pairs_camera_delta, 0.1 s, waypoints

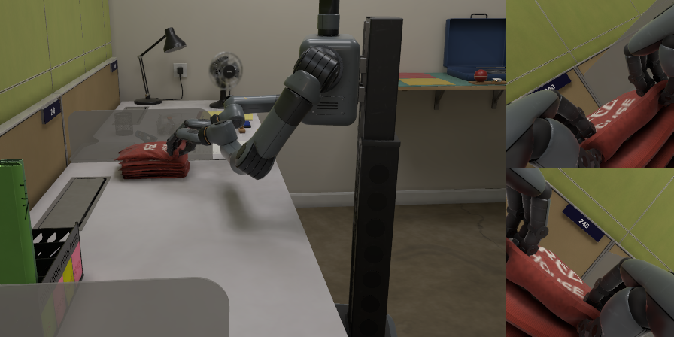R -263 -92 2121, -57 78 24, -82 -54 -17, 5, tips 17 37 122, 24 58 125, 6 59 125, -13 52 121. L -265 -58 1999, -50 70 51, 78 62 -10, 4, tips 18 -40 121, 25 -61 124, 6 -61 124, -13 -56 121. Base. Camera 1364, 0 -96 -29

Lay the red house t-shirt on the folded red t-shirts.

R: position x=+1 y=-1 z=-1 rotation rx=-0.2 ry=+0.2 rz=-0.8 grip=-5 thumb thumb_x=+2 thumb_y=+15 thumb_z=-5 index index_x=-1 index_y=-11 index_z=-4 middle middle_x=+0 middle_y=-7 middle_z=-3 ring ring_x=+0 ring_y=-1 ring_z=+0 | L: position x=+1 y=-1 z=+0 rotation rx=+0.1 ry=+0.1 rz=-0.4 grip=-4 thumb thumb_x=+1 thumb_y=-13 thumb_z=-5 index index_x=-1 index_y=+11 index_z=-4 middle middle_x=+0 middle_y=+5 middle_z=-2 ring ring_x=+0 ring_y=+0 ring_z=+0 | base forward=+0 left=+0 turn_left=+0.0
